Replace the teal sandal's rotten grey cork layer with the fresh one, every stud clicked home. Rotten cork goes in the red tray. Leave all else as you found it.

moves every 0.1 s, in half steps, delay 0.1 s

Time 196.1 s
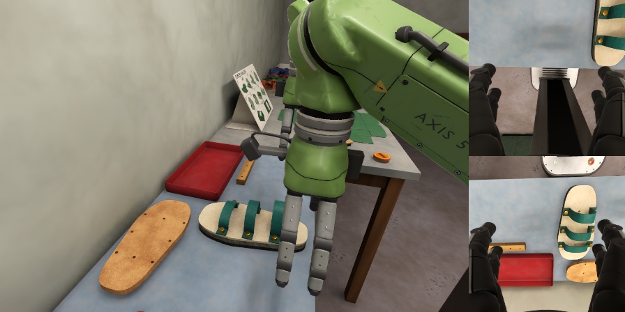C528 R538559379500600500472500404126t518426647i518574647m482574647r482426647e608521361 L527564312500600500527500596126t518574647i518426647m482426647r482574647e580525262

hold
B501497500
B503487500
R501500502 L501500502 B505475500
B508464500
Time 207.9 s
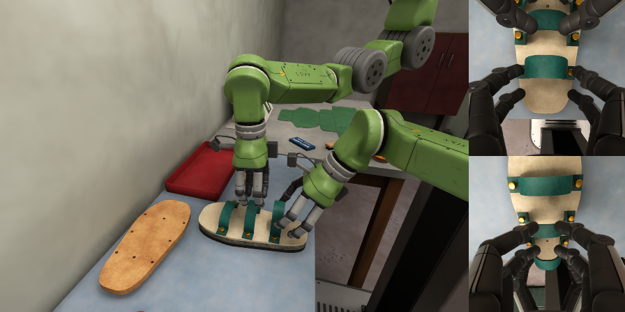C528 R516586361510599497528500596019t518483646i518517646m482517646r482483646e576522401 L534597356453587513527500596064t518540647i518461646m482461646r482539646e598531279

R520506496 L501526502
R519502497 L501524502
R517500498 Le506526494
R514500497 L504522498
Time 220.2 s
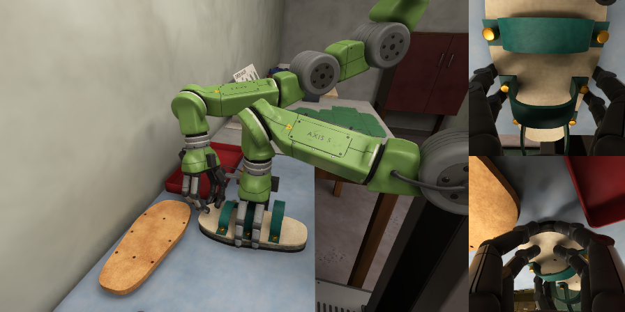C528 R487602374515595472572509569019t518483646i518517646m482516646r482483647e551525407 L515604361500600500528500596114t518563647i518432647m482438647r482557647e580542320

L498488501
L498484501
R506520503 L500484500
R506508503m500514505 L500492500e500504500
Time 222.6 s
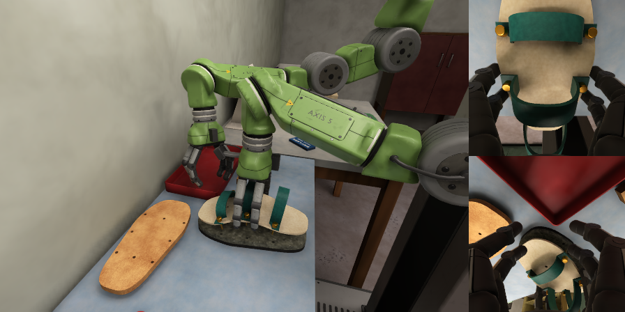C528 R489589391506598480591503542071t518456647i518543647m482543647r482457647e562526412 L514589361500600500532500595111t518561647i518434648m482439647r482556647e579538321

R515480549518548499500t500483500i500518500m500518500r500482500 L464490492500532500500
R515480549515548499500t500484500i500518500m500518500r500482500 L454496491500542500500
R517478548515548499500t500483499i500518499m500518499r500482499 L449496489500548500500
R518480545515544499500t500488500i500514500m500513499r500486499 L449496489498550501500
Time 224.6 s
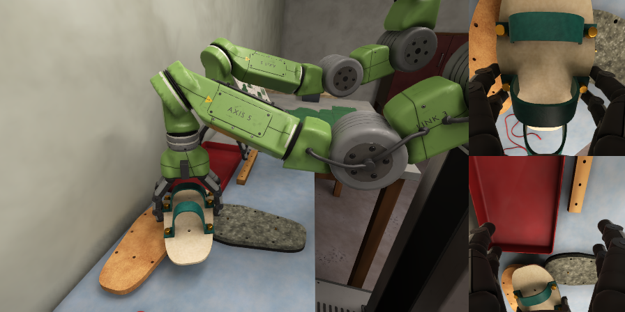C528 R494581410500600500598500481126t518426646i518574647m482574647r482425646e570527415 L480588354501600500599499516111t518561647i518434648m482439647r482556647e551539330

L479496491505514502500
L467496489510520501500
L457496484512526501500
L448496480513534500500
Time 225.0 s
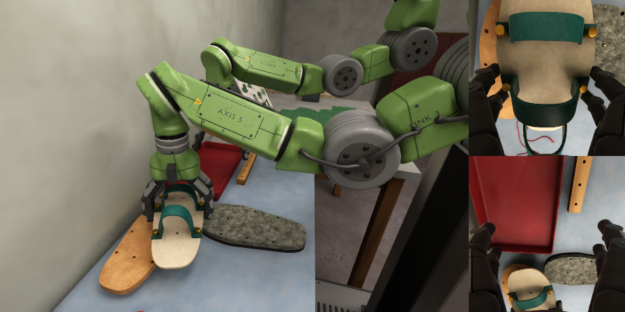C528 R494581410500600500598500481126t518426646i518574647m482574647r482425646e570527415 L473587351501600506600499501111t518561647i518434648m482439647r482556647e546539330

L445496478513536500500
L447496478513532500500
L456496483512528501500i500503500m500506501
L467504490507518501500
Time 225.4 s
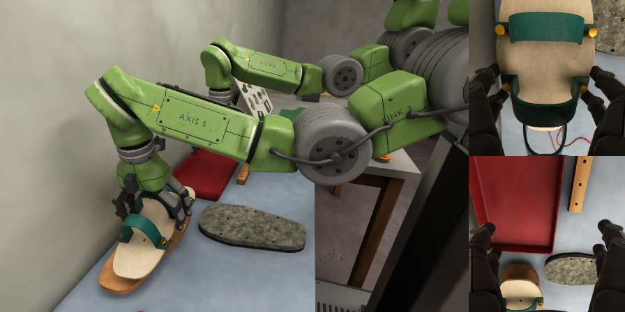C528 R494581410500600500598500481126t518426646i518574647m482574647r482425646e571527415 L461587347505599516597499476111t518561647i518434648m482439647r482556647e534535328

L478514498504508503500
L491518500i500503501
L501516502
L504512503
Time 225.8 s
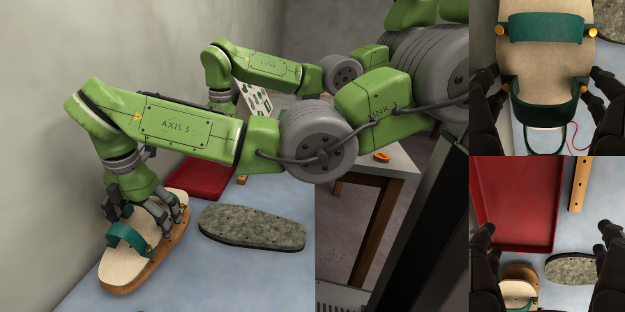C528 R494581410500600500598500481126t518426646i518574647m482574647r482425646e571527415 L458591347505598517596500472111t518561647i518434647m482439647r482556647e531535327

L503510501
L503510501
L502508504
L504506507
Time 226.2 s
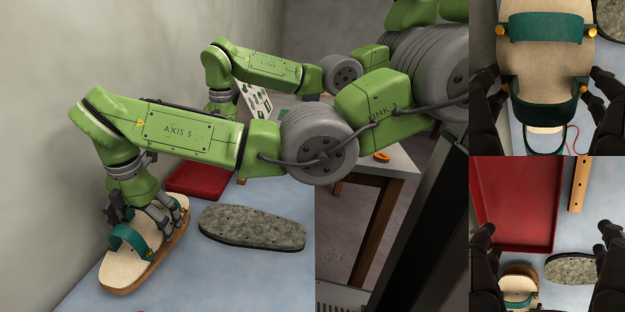C528 R494581410500600500598500481126t518426646i518574647m482574647r482425646e571527415 L458594347505598517596500473111t518561647i518434647m482439647r482556647e532536328

L505506509
L506510506
L504510503
L503508501494502501500
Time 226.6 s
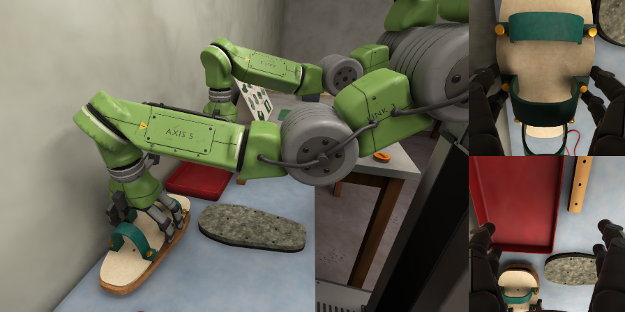C528 R494581410500600500598500481126t518426646i518574647m482574647r482425646e571527415 L458596348505598517596500473112t518561647i518434647m482439647r482556647e532536328

L503508501488502504500
L504510503487500505500i500504501
L504510503486500503500
L503510501488500502500
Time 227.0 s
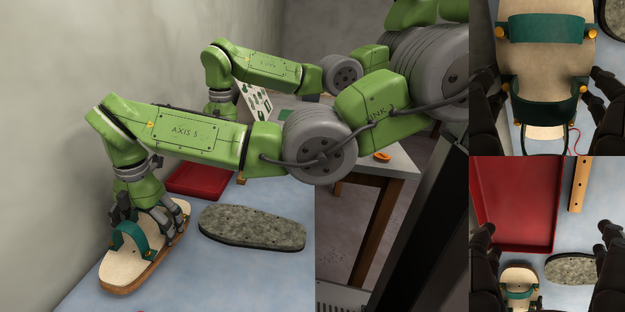C528 R494581410500600500598500481126t518426646i518574647m482574647r482425646e570527415 L458598348503600507596500472112t518561647i518434647m482439647r482556647e533537330

L502510504490500503500
L502510504493500504500
L504510503493500504500
L503512501
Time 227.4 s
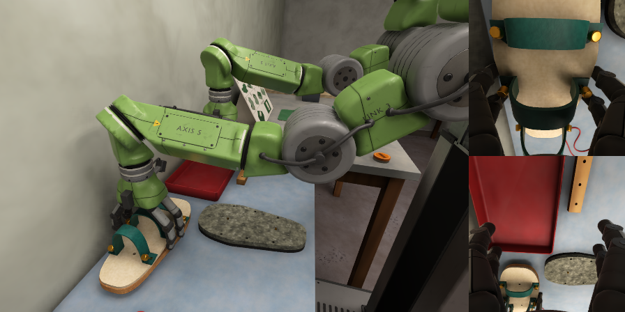C528 R494581410500600500598500481126t518426646i518574647m482574647r482425646e570527415 L458601348500600501596500472114t518562647i518432647m482438647r482557647e534538332

L503512501
hold
hold
hold
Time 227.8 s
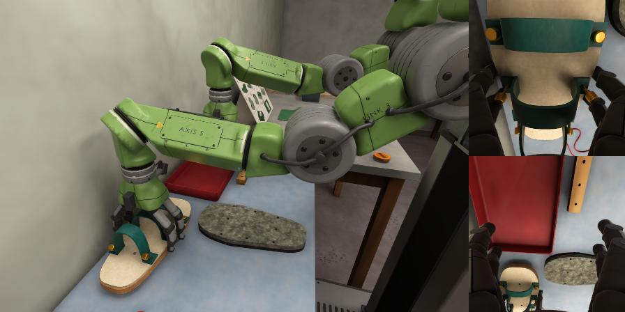C528 R494581410500600500598500481126t518426646i518574647m482574647r482425646e570527415 L458602348500600500596500472114t518563647i518432647m482438647r482558647e534538332

Lt500497500i500504501m500506501r500495500
L503500501i500503501m500504501r500496500
L503498501t500498501i500502501r500497501
L503496501t500498501i500501501m500503501r500497501
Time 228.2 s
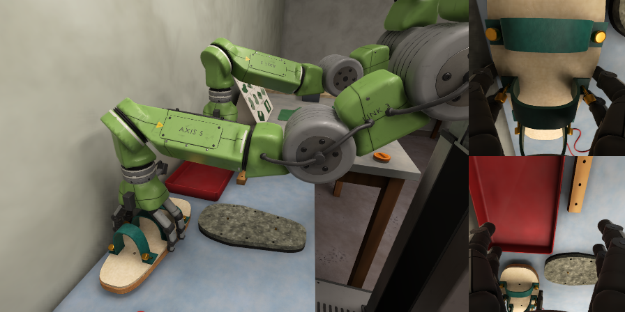C528 R494581410500600500598500481126t518426646i518574647m482574647r482425646e570527415 L458602349500600500596500472115t518563647i518432647m482438647r482558647e534538332

L503494501
L502494499r500497500
L502494499t500499500i500502500m500503500
Lr500498500
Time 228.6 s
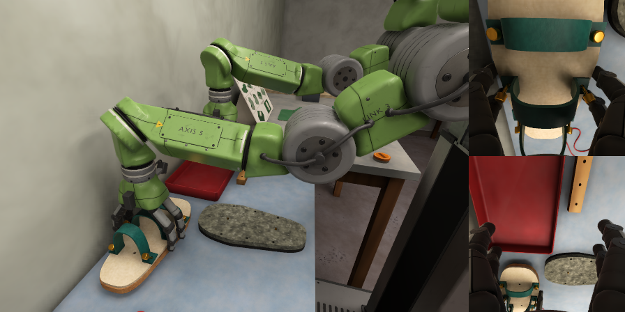C528 R494581410500600500598500481126t518426646i518574647m482574647r482425646e570527415 L458601348500600500596500472115t518563647i518431647m482438647r482558647e534538332

hold
Li500501500
Lm500502501
hold
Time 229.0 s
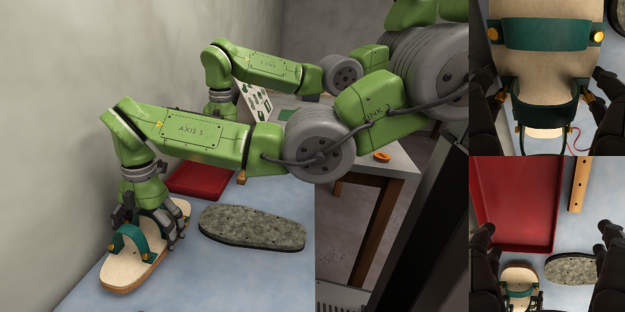C528 R494581410500600500598500481126t518426646i518574647m482574647r482425646e571527415 L458601348500600500596500472116t518563647i518431647m482437647r482558647e534538332

hold
L502496499
hold
hold
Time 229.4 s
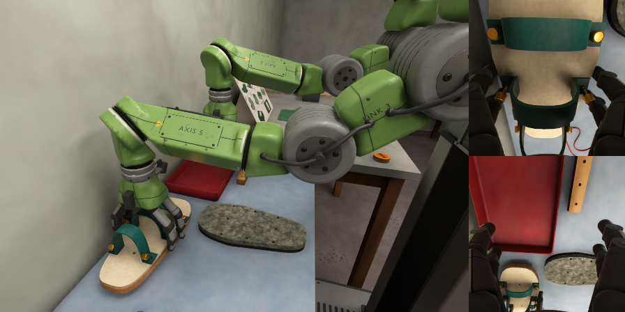C528 R494581410500600500598500481126t518426646i518574647m482574647r482425646e570527415 L458601348500600500596500472116t518563647i518431647m482437647r482558647e534538332

hold
L503494501502500499500t500497501i500504502m500505501r500496501
L502488499504500498500i500505502m500506501r500495501
L502486499506500499500
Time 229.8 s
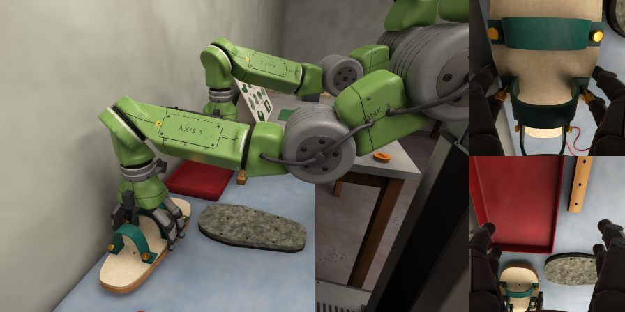C528 R494581410500600500598500481126t518426646i518574647m482574647r482425646e570527415 L458600348501600501596500472115t518563647i518432647m482438647r482558647e533537331

L502486499508500498500t500497500
L502486499510500497500
L501486497512500496500
L503486496514500497500
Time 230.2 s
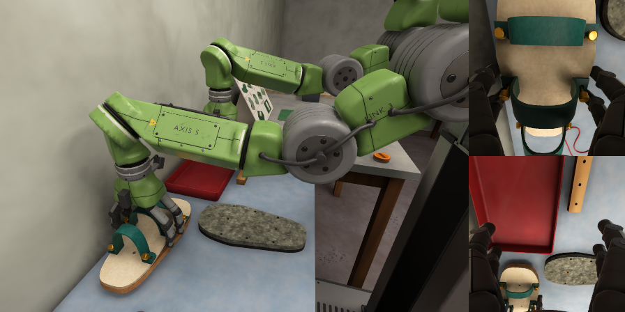C528 R494581410500600500598500481126t518426646i518574647m482574647r482425646e571527415 L458598348503600509596499472112t518562647i518434648m482439647r482557647e533537330

Re497498499 L502484499514500497500r500496500e493502490
L502482499510500497500
L502482499505500497500
L501480497
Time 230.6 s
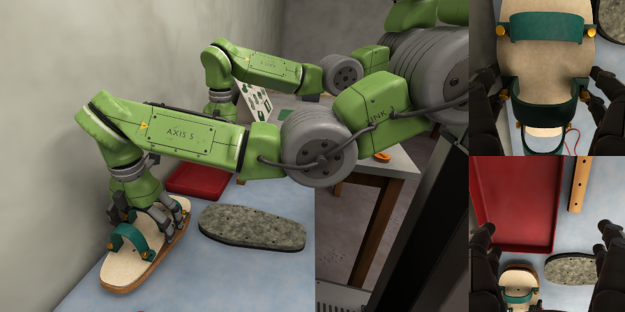C528 R494581410500600500598500481126t518426646i518574647m482574647r482425646e571527415 L458594348505599516596500472112t518562647i518434648m482439647r482556647e532537328

L501480497
L500478496
L501478493
L501480493
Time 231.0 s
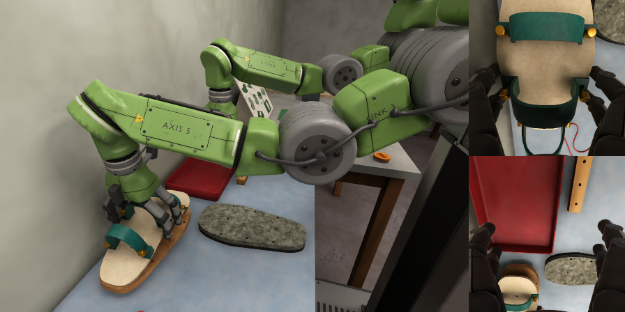C528 R494581410500600500598500481126t518426646i518574647m482574647r482425646e571527415 L458590347506598516596499472112t518562647i518434648m482439647r482556647e531535328

L502482495
L501488497
hold
hold
